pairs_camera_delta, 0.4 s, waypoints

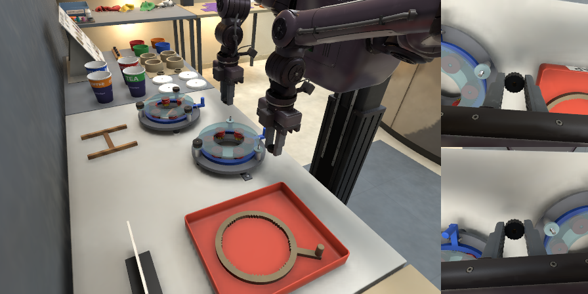R 22 -161 918, -1 80 60, 53 51 -68, 27. L 136 0 704, -1 81 59, 46 53 -72, 27. Base. Camera 519, 1 -81 -59

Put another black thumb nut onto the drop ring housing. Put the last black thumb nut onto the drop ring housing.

R: position x=+8 y=+35 z=-44 rotation rx=-0.3 ry=-34.9 rz=-26.1 grip=-18 | L: position x=-21 y=-20 z=+27 rotation rx=+0.8 ry=-33.7 rz=-24.4 grip=-18 | base forward=+0 left=+0 turn_left=+0.0
